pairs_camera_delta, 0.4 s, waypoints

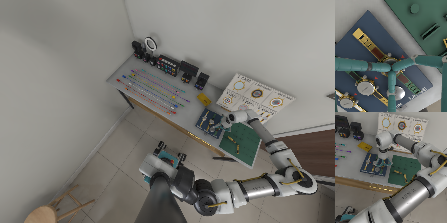R 434 134 964, 1 35 93, -24 91 -34, 5, tips 0 -8 166, 8 4 166, -8 6 167. Base. Camera 952, -1 -36 -93

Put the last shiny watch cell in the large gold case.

position x=+0 y=+0 z=+1 rotation rx=+0.0 ry=+0.1 rz=+0.1 grip=+4 thumb thumb_x=+0 thumb_y=-3 thumb_z=+0 index index_x=+2 index_y=+1 index_z=+0 middle middle_x=-2 middle_y=+1 middle_z=+0 | base forward=+0 left=+0 turn_left=+0.0
